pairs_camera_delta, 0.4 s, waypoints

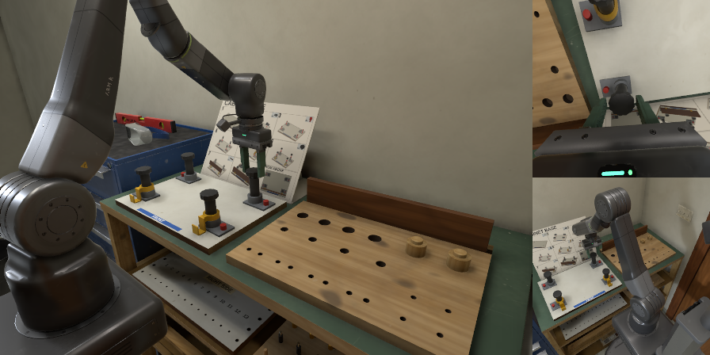R -36 -20 917, 4 93 37, -71 -24 66, 52. Base. Camera 443, -4 -93 -37

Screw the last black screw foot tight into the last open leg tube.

position x=+0 y=-1 z=+0 rotation rx=+0.1 ry=+3.1 rz=+1.2 grip=-11 | base forward=+0 left=+0 turn_left=+0.0
